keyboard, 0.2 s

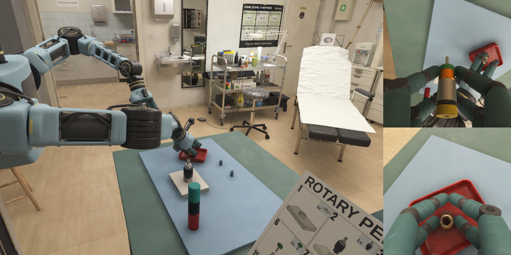R 12 505 887, 40 76 51, 79 0 -62, 0, tips 19 -5 132, 19 10 131, -19 17 132, -19 -18 131. L -160 374 873, 34 86 -37, 75 0 66, 16, tips 19 16 130, 19 -16 131, -19 -6 129, -19 6 130. Base. Camera 1407, 1 41 91, 100 -2 0

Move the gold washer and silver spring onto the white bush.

R> index 0 -1 0 middle 0 -1 0 L> x15
